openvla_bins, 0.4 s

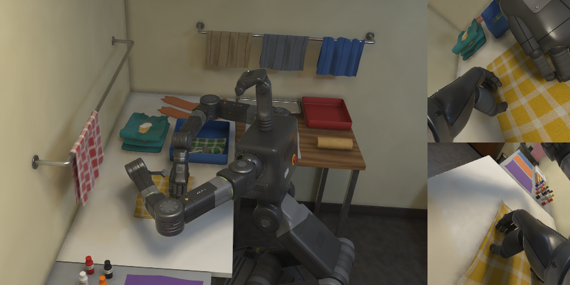R -127 214 1902, -4 83 55, -3 55 -84, 40, tips 15 20 125, 21 74 125, 4 74 125, -13 75 122, -28 77 109. L -280 206 1902, -5 83 55, -3 55 -83, 40, tips 15 -19 124, 21 -74 126, 4 -74 125, -12 -75 121, -28 -77 109. Base. Camera 1246, 4 -83 -55

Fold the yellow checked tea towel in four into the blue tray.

128 128 128 128 128 128 75 128 133 128 128 123 128 128 122 128 128 122 128 128 121 128 128 129 128 128 128 128 72 127 123 128 128 134 128 128 134 128 128 133 128 128 135 128 128 128 128
